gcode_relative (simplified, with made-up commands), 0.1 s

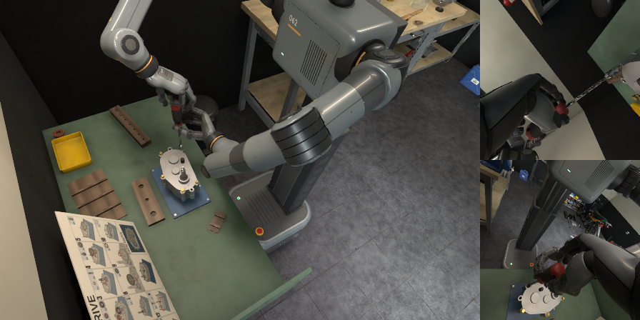R 473 -115 1177, 0 0 -100, -85 53 0, 47, tips 17 15 124, 26 78 125, 6 79 124, -13 40 67. L 469 -112 1086, 75 -66 -4, 66 75 5, 18, tips 16 -27 123, 25 -62 125, 6 -61 124, -14 -64 121. Base. Camera 682 495 1807, -36 -45 -82, -86 50 10

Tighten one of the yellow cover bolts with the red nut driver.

T1 G91 G1 X-0.1 Y-0.1 Z-6.3 A0.0 B0.0 C0.0 S47.7
T2 G91 G1 X0.5 Y0.7 Z0.0 A0.0 B0.0 C0.0 S3.4
